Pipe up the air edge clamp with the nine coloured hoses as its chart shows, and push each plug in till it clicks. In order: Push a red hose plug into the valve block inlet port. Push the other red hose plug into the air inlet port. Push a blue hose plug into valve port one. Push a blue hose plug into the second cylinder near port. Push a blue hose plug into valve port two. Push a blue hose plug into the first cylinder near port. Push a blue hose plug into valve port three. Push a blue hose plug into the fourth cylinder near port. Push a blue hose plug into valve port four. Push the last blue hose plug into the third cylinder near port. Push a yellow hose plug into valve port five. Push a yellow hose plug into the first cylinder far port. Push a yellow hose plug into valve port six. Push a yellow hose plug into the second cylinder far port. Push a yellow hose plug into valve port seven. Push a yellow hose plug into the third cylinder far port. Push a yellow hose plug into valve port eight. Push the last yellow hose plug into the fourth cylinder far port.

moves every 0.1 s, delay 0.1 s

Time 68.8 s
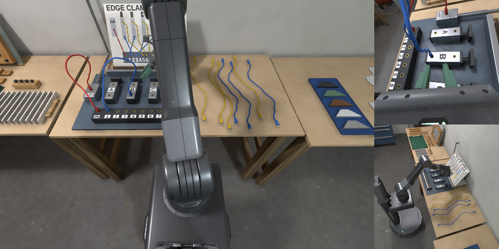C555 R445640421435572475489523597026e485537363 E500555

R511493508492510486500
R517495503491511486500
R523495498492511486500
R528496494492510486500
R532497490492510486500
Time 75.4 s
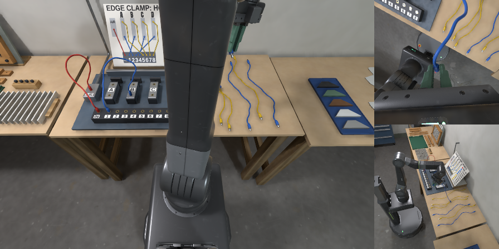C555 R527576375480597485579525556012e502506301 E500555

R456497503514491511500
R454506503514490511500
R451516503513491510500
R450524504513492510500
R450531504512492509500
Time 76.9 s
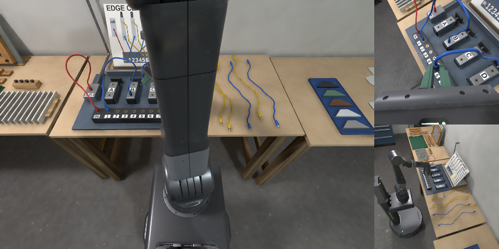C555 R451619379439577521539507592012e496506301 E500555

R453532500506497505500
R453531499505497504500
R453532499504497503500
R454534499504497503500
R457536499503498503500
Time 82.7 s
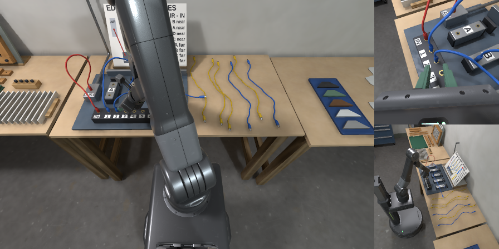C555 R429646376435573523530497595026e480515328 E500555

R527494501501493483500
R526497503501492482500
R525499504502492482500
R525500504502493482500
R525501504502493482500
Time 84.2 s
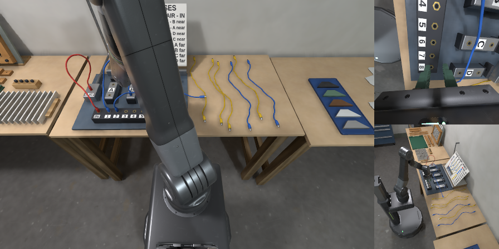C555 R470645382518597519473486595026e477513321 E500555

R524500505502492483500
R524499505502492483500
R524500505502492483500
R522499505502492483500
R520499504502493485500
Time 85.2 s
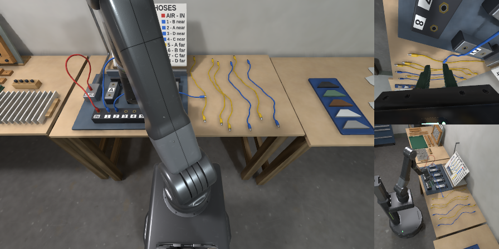C555 R488645387553579531450500587026e472517330 E500555

R500500499500500500500
hold
hold
R510501508500503499500
R521504517500507499500
R530507525501510499500
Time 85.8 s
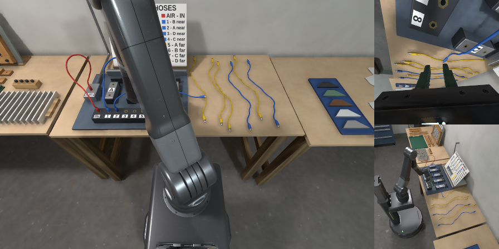C555 R492646390555579528454501589026e473519334 E500555

R536508530501512499500
R539508533501513498500
R540509533501513498500
R539511532501512498500
R537515531501512498500
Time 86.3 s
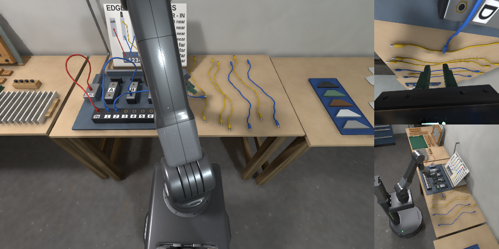C555 R514652409563577514478500598026e480528352 E500555

R528521524501510498500
R518525516500506499500
R508524507500503500500
R502520501501501500500
R500511499
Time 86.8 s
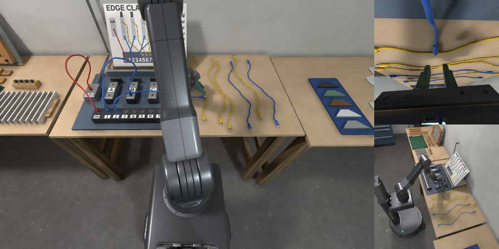C555 R521664415565576509487500599026e483539365 E500555

R500504499
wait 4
R500499499
hold
R499499499
hold
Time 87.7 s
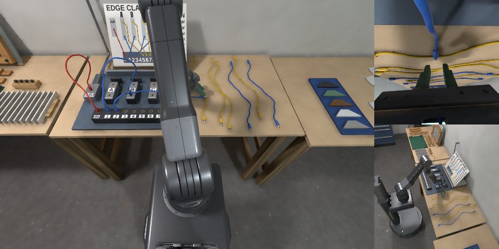C555 R520664415565576509486500599026e483540366 E500555

hold
hold
R500504499500502498500
R499509499500504496500
R499513499501504495500
R499514499501504495500
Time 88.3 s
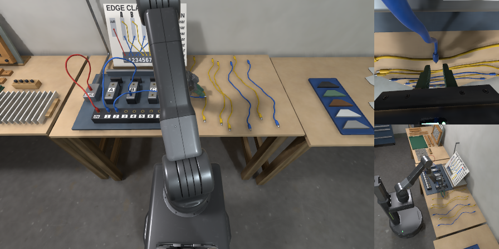C555 R520667415568573506491500600026e481544369 E500555

R500513498500503496500
R500511499
R501506499
R501502499
hold
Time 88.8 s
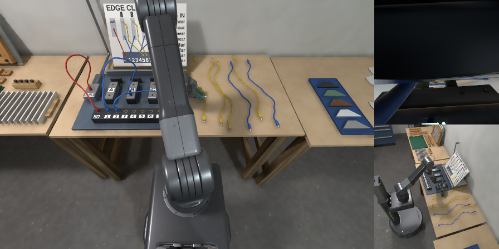C555 R520672415571570505493500600026e479549373 E500555

R500500499
R500500499500500500474
hold
hold
hold
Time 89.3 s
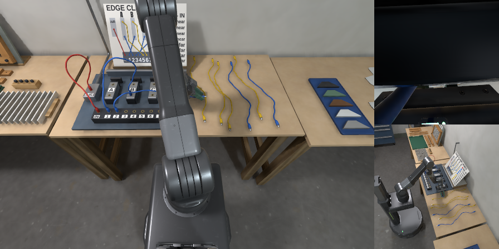C555 R520672415571570505493500600013e479549373 E500555

hold
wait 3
R500486499
R499473499500500501500
R498464500499499507500
R498461501497497514500
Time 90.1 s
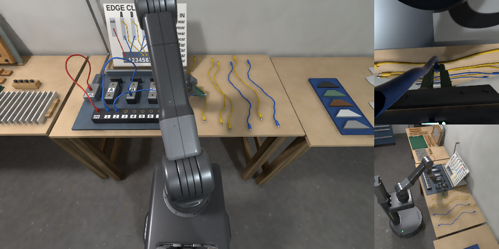C555 R520663415568573505492501600012e481542367 E500555

R498460503495496517500
R497461503494495518500
R496460503494495517500
R497458504495494517500
R497456504494493517500
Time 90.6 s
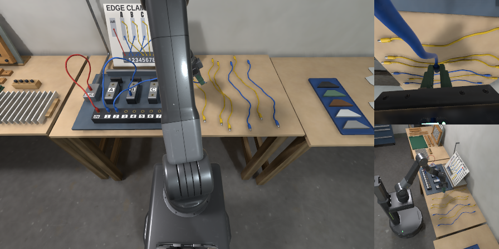C555 R518642417541591502482506598012e490525350 E500555

R496453505494492517500
R492450505494491516500
R486449506495490514500
R475453506495489512500
R464459505495489511500
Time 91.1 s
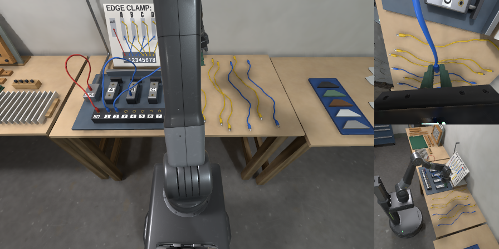C555 R511616420515599497463508593012e494518339 E500555

R455468504495489509500
R451475503495490507500
R448481503495491506500
R446486502495492506500
R445490502495492506500
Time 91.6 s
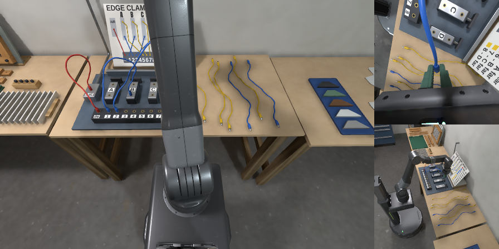C555 R485603423503599490446510583012e487519340 E500555

R444493502496493506500
R444496501495493506500
R444498500494494507500
R444499501494494507500
R445500501494494507500
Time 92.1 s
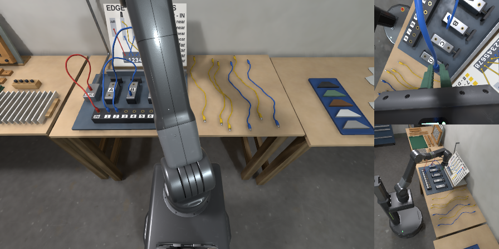C555 R458601423495598481436512576012e476525346 E500555

R444502499493494508500
R444505498492494510500
R445508497490493511500
R447511496489493511500
R449516494489493512500
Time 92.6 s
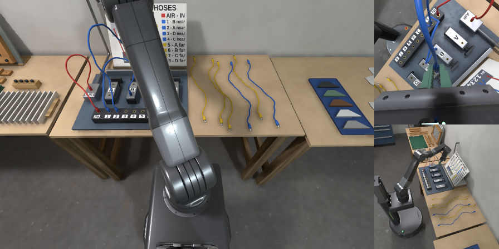C555 R425605423482591463424511564012e464538356 E500555

R452521491488494514500
R461529487488494514500
R470537484488495513500
R479543481489496512500
R486547479490496511500
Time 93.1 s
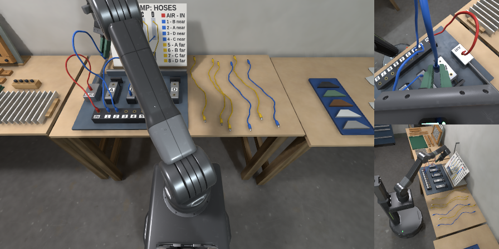C555 R405619417469577444416506554012e456552365 E500555

R490548479492497510500
R492548482493498508500
R495544486495498506500
R498540489497499503500
R500531492
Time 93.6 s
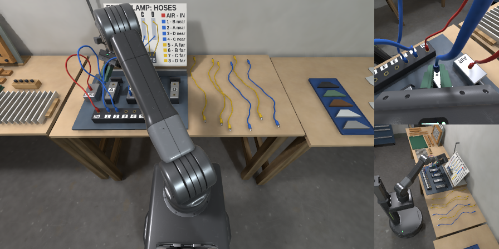C555 R400644408462563432413500549012e453563371 E500555

R501522494
R501511497
R501503499
hold
hold
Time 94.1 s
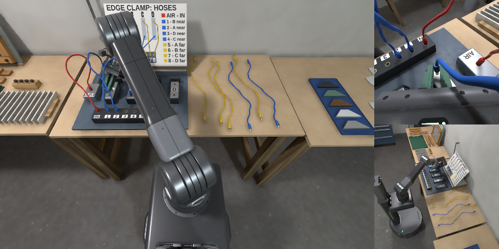C555 R400653406462563432413500549012e452565372 E500555

hold
hold
R502498499
hold
hold
hold
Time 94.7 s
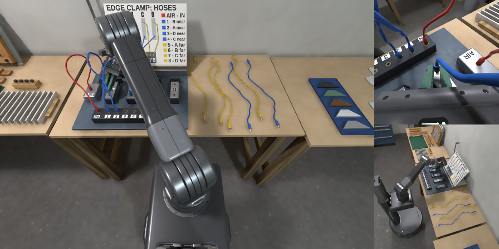C555 R401653406462563432413500549012e452565372 E500555

R501503499
R500507498
R500510498
R501509499
R501505499
R501502499
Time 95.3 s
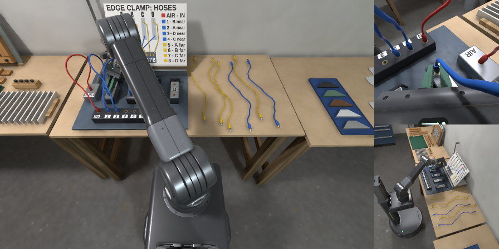C555 R400657406462563432413500549012e451567373 E500555

hold
hold
R501504499
R501507499
R501508499
R501508499
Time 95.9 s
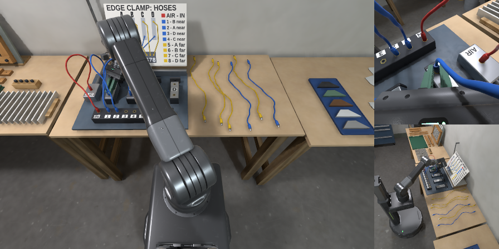C555 R400658406462562432413500549012e451569373 E500555

R501510499
R501509499
hold
hold
R501503499
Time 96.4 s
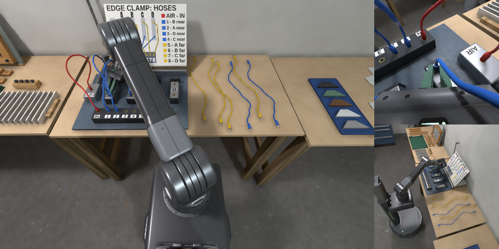C555 R400659407462562431413500549012e450570374 E500555

R501499499
R501498499
R501498499501500500500
hold
hold
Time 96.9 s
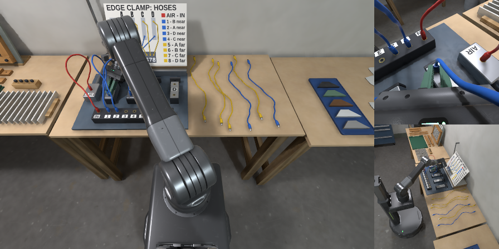C555 R400659406462563432413500549012e451569373 E500555

R501499499500500500514
hold
hold
hold
hold
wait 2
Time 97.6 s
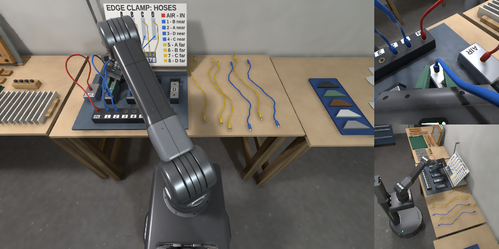C555 R400659406462563432413500549026e451569373 E500555

R506491508
R511482517501501499500
R516472526504503495500
R517466528506504491500
R516466523507507488500
R515470516508509487500
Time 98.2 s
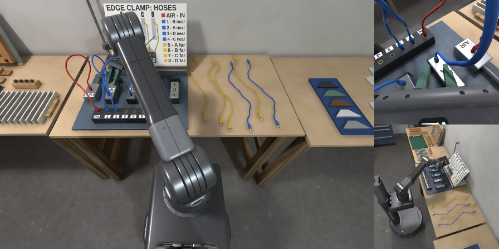C555 R407647417465570438416505553026e455563373 E500555

R513471511508510486500
R512471508507511486500
R512472507506512486500
R512471506506512487500
R513471505506512488500
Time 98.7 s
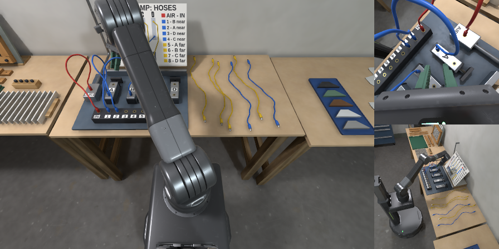C555 R414630424475586456433518572026e458550365 E500555

R514471504505513488500
R519473502504514488500
R524475499504515489500
R531477496503516489500
R537480494503516490500
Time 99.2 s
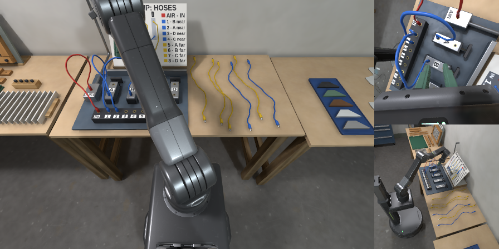C555 R425616425484594468460523589026e463539357 E500555

R543483492502516491500
R548485490501516491500
R552489488500516492500
R554492486500515492500
R554494485500514493500
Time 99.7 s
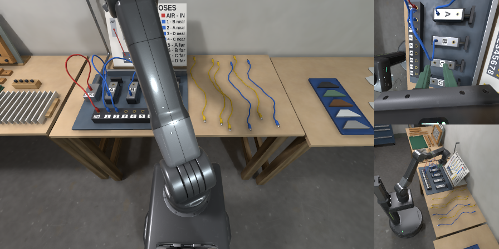C555 R447610420489596474489525596026e475526347 E500555

R554496484499514494500
R554498484499513494500
R554499484498512494500
R553501484498512494500
R553502484498513494500
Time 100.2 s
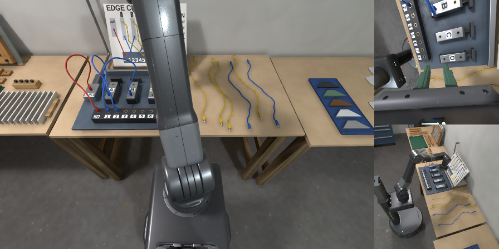C555 R476609413494596474516527595026e487519340 E500555

R553504483497512494500
R553505483497512494500
R553508483497512494500
R553508483496512494500
R552510484496512494500
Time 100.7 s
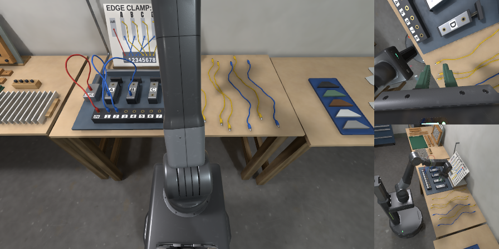C555 R505612404497595470540528587026e497517338 E500555

R552511484496512493500
R551513483496511493500
R551514483495511493500
R551515483495511492500
R550517483495511492500
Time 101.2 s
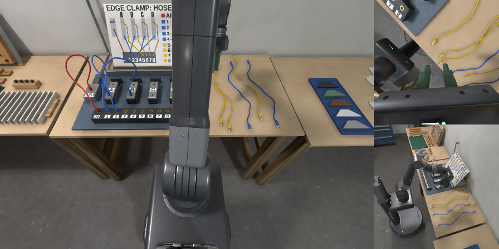C555 R535620395501592462563529572026e507520342 E500555

R549518483495511492500
R549519484495511491500
R549520484494510491500
R548520484494510491500
R548521484494510490500
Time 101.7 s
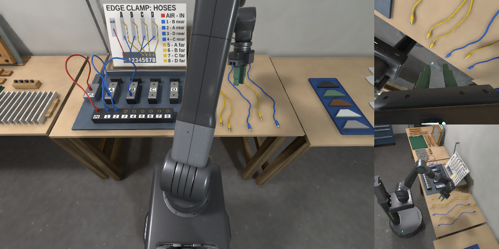C555 R559629387506588453579525556026e520527349 E500555

R548522484495510490500
R547523484494509490500
R547523484494509489500
R547523485494509489500
R546524485494509489500
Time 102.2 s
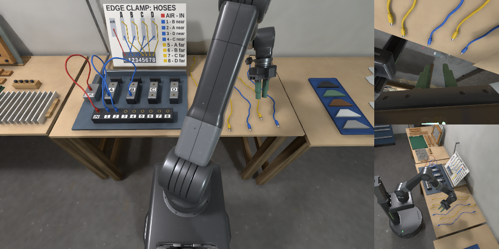C555 R587643378511580441592514536026e535539358 E500555

R545525485494509489500
R543526485494508489500
R534528488495506491500
R524529491496504494500
R512526496498502496500
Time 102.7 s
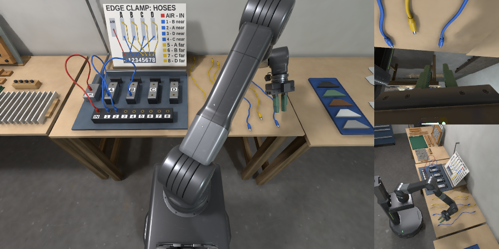C555 R607658372515571431597502523026e549555364 E500555

R504521498
R499511500
hold
hold
R499499499
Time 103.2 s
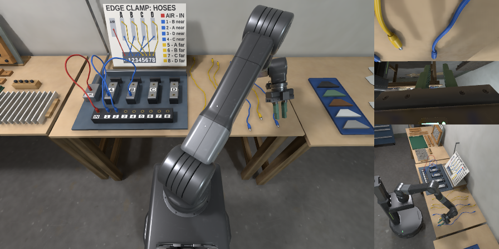C555 R609664371516571431597500522026e551559366 E500555

hold
hold
R498499499
R497500499
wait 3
R499503499500503500500
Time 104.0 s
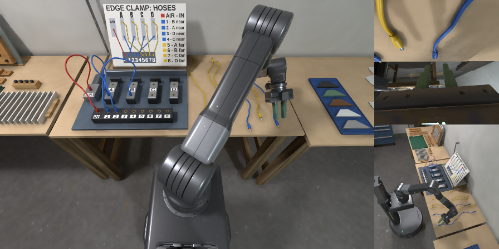C555 R608664371516571431598500522026e551559366 E500555

R499507498500507500500
R498511497500509500500
R498513497500508500500
R499513498500506500500
R499512499
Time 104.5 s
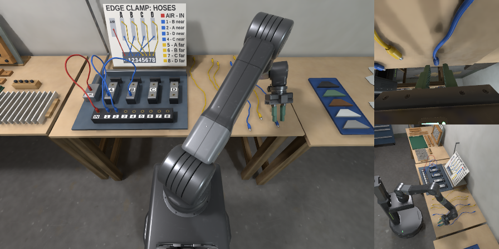C555 R608671371506570429600500509026e555565367 E500555

R499507499
R499503499
hold
hold
R499499499501500500474
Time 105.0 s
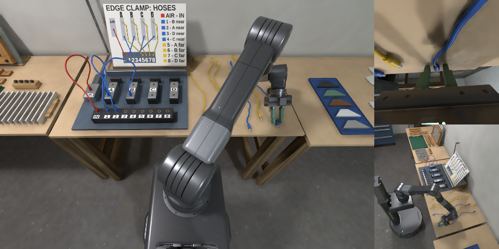C555 R608672371506570429600500509026e555567368 E500555

hold
hold
hold
hold
hold
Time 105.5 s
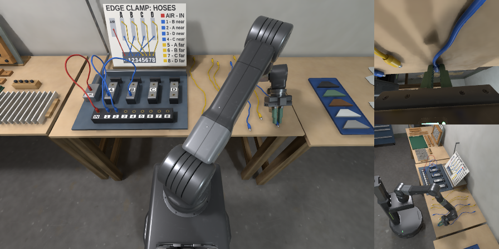C555 R608672371506571430600500509012e555567368 E500555

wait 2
R499486500
R497473500
R482468500504498502500
R465471501508496505500
R453475502511494507500
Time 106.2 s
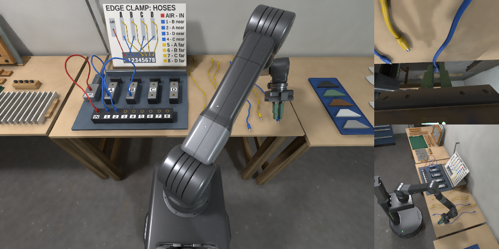C555 R598660371506577436599504514012e548554363 E500555

R448481503512494508500
R446485503512494508500
R446486502513493509500
R445487502513493509500
R444488502513493509500
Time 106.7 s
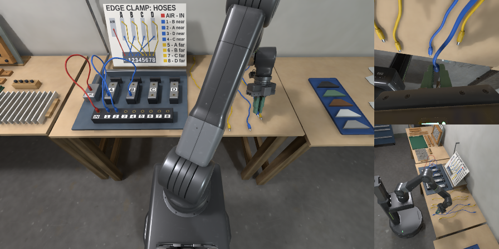C555 R570652373500590455595514528012e531533353 E500555

R444489503513493509500
R444489502514493509500
R444489502514493509500
R443489502514493510500
R443490502513493510500
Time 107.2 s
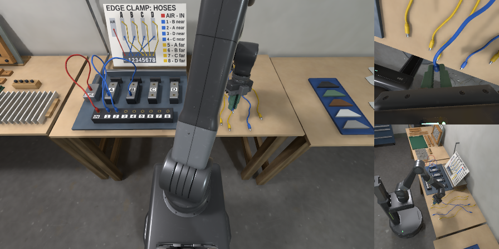C555 R543647374491597476588519543012e515519339 E500555

R443490502514493509500
R443490502514493509500
R443490501514493510500
R443491501514492510500
R443491502514492510500
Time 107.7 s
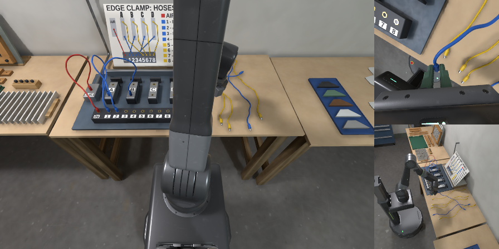C555 R510642375475597500577519561012e504511324 E500555

R443491501514492510500
R443491501514493510500
R442492501514493510500
R442494500514492510500
R442496500514492509500
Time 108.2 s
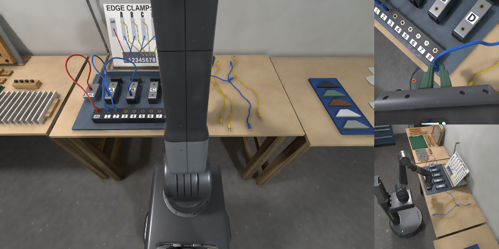C555 R479639375458589519564514575012e497508313 E500555

R443498501513493509500
R443499502511494508500
R443500504511494508500
R442500505510494507500
R443501506510494507500
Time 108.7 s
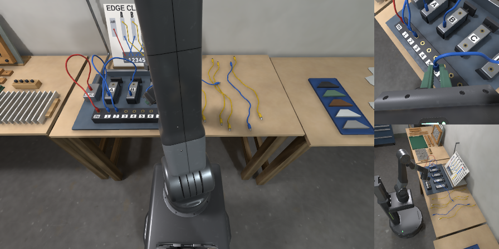C555 R452639376446579530556506583012e490509315 E500555

R444504507509494507500
R448510507508495506500
R459519507507497505500
R473526506504498503500
R486526505502499502500
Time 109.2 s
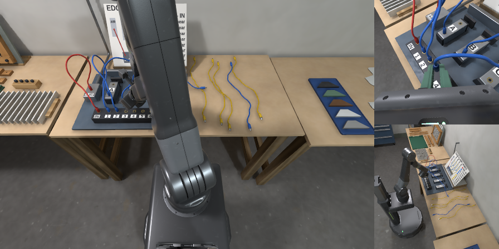C555 R428648379438570535549500587012e480516331 E500555

R493522503
R498512502
R500504501
hold
hold
